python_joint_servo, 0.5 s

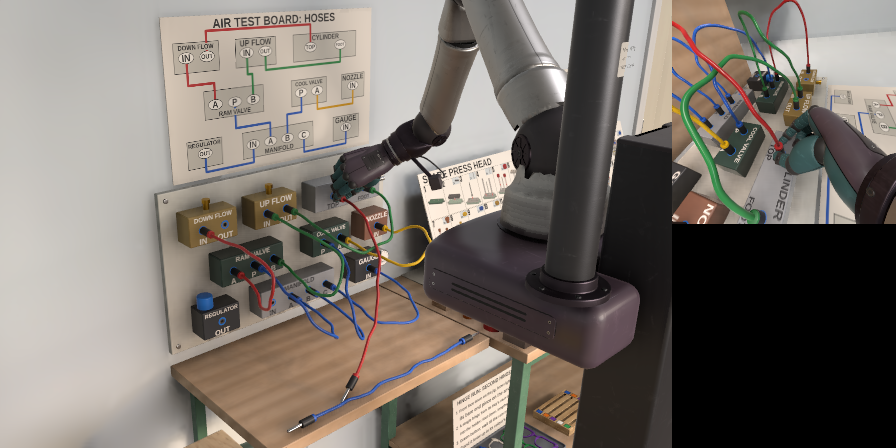R joints 27 53 -2 91 -99 -57 -16, 625 -124 1151, 72 0 -69, 0 100 0, 4, tips 15 33 125, 15 61 126, 6 44 72, -10 41 65, -21 39 58. Torso joints 966. Base. Camera -405 790 1604, 71 -61 -35, -66 -75 0
arm.servo_j([0.480, 0.932, -0.042, 1.581, -1.736, -0.990, -0.287])
arm.gripper.move(0.004)
arm.move_thumb(0.015, 0.033, 0.125)
arm.move_index(0.015, 0.061, 0.126)
arm.move_middle(0.006, 0.044, 0.072)
arm.move_ring(-0.010, 0.041, 0.065)
arm.move_little(-0.021, 0.039, 0.058)
torso.move(0.966)
base.move(0.000, 0.000, 0.000)

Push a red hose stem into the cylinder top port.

arm.servo_j([0.479, 0.935, -0.041, 1.583, -1.732, -0.987, -0.292])
arm.gripper.move(0.001)
arm.move_thumb(0.015, 0.035, 0.124)
arm.move_index(0.016, 0.058, 0.125)
arm.move_little(-0.021, 0.039, 0.057)
